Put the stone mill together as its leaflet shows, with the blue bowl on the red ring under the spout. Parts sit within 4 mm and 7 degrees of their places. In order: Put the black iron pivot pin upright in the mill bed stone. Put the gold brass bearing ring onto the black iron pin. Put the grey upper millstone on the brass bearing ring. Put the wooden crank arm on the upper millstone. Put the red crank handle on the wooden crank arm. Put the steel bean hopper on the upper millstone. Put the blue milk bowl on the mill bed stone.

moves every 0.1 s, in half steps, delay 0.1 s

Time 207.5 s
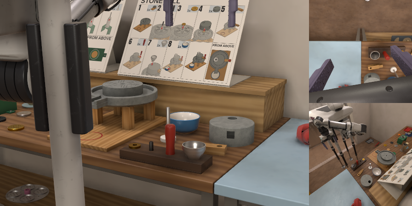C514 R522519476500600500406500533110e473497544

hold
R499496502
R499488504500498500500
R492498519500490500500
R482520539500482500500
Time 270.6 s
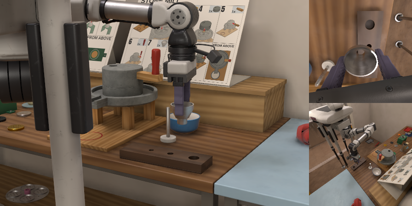C514 R516575535500600500470500405056e431514559

R450458590
R450456590
R449456589
R449456589
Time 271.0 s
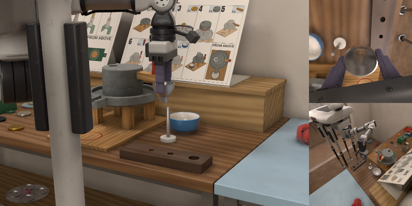C514 R505565555500600500470500405056e416513557

R451458588
R451458588
R449458589
R449458589
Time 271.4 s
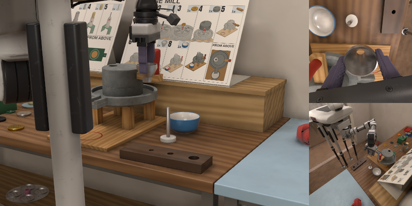C514 R494556574500600500470500405056e408512554

R451456588
R451456588
R450458590
R449458589
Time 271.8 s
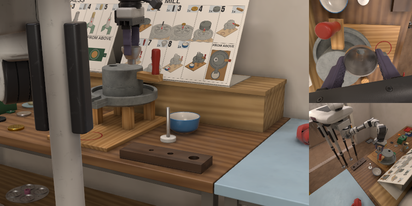C514 R483546594500600500470500405056e405510552

R451460588
R452468584
R456482579
R468512557
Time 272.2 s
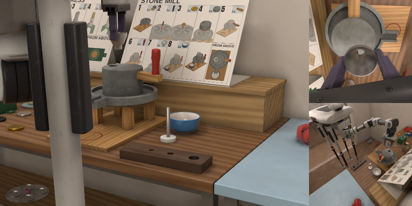C514 R472538612500600499470500405056e409508553

R481538536
R493542517
R498532506
R502516501
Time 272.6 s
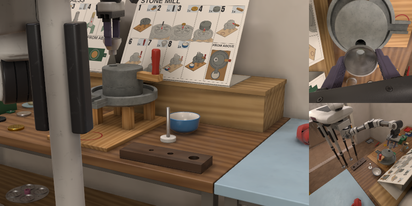C514 R469545619500600500470500405056e410511554

R501506498
hold
hold
R500508500
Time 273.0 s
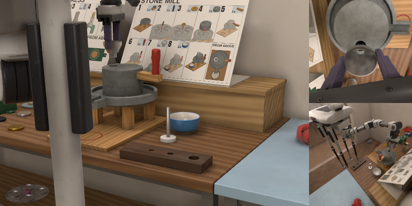C514 R469547619500600500470500405056e409512555

R500518500
R500526500
R500528500
R500522500
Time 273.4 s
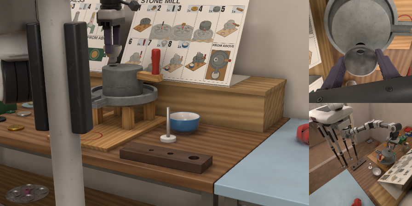C514 R469551619500600500470500405056e409514555

R500516500
R500514500
R500516500
R500516500
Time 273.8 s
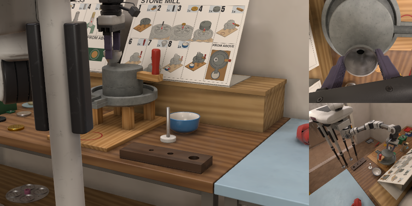C514 R469555619500600500470500405056e407516555

R500516500
R500510500
R500504500
hold
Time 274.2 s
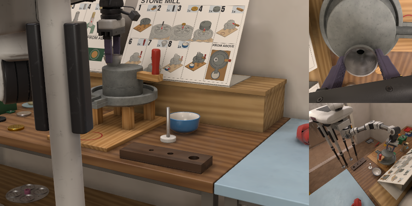C514 R469557619500600500470500405056e407517555

hold
R500502500500500500518
hold
hold
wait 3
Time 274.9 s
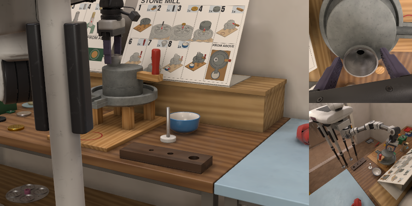C514 R469557619500600500470500405074e407517555

R500492500
R500480500
R502458499
R504434499
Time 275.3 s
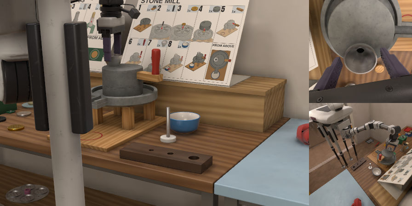C514 R469554619500600500470500405074e407516555

R522426490499502502500
R549438477501506504500
R575460466504510507500
R589484460505512510500
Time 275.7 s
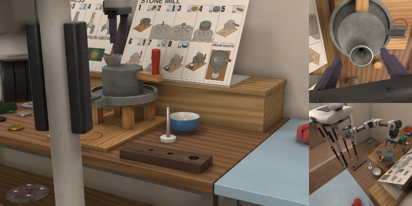C514 R476540616498600501467500406074e413509555

R596498458505512510500
R597500456503512509500
R597500454503512509536
R599500454503512509500
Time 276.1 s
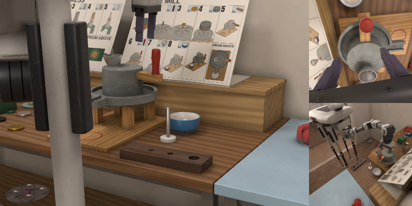C514 R497539606491599505458500409074e427506556

R599504456505514510500
R596512458505514510500
R587532461504510507500
R572560469503508505500
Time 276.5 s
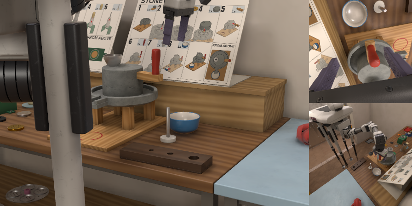C514 R518541596484598510450500414094e444505556

R547586481503508505500
R519602491
R502608499
R494610505
